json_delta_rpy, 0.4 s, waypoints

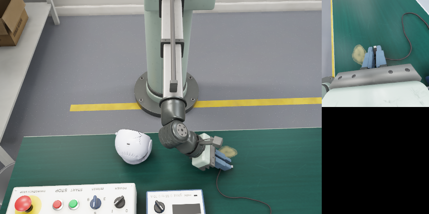R 976 124 19, 13 77 -63, 99 -17 0, 11. Camera 1361 -94 809, -62 2 -79, 4 100 0

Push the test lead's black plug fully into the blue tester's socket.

{"arm": {"position": {"x": 10.7, "y": -12.2, "z": 52.8}, "rotation": {"roll": -7.6, "pitch": -9.0, "yaw": 5.4}, "grip": 0.00}}
